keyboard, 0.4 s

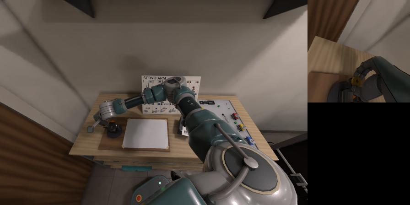R -307 580 308, 0 100 -1, -88 0 47, 18, tips 15 30 124, 25 64 125, 5 63 126, -10 42 56, -22 41 51. Base. Head -29 50. Camera 702, 0 77 64, 100 0 0

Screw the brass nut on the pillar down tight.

> a2 e44 x15 index 0 -1 0
